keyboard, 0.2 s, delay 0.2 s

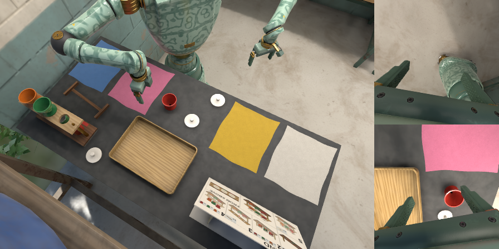R -210 849 524, 0 100 0, 29 0 96, 99. L 372 950 775, 0 100 0, -93 0 -36, 110. Base. Camera 1035, -2 92 39, 100 2 0

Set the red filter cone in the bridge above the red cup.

R> d33 f23 w7 q1 z7
